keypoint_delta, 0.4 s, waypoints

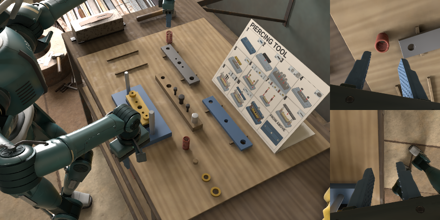R -106 921 578, 1 100 0, -76 0 -65, 35. L 12 929 1315, 0 100 0, -8 0 -100, 44. Base. Camera 1065, 0 76 65, 100 1 0

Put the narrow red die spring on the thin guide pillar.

L501529503503500499499500500 B500500500
